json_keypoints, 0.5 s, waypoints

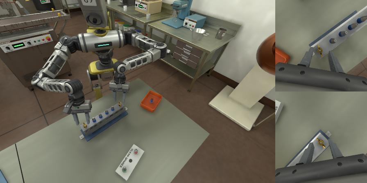R 552 -216 124, 33 -7 -94, -23 -97 0, 44. L 470 5 124, 30 -16 -94, -48 -88 -1, 44. Base. Camera 969 -89 741, -63 27 -73, 35 94 4
{"right": {"points": [512.4, -207.5, 237.1, 559.5, -185.4, 124.3, 544.7, -247.5, 124.1]}, "left": {"points": [434.0, 23.6, 237.2, 455.0, -23.4, 124.2, 485.5, 32.7, 124.6]}, "base": [0.0, 0.0, 0.000]}

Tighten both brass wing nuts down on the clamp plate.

{"right": {"points": [473.7, -253.9, 290.9, 516.4, -202.4, 178.4, 512.9, -307.0, 177.9]}, "left": {"points": [378.0, 26.0, 291.4, 398.6, -35.5, 178.5, 434.8, 59.2, 179.0]}}
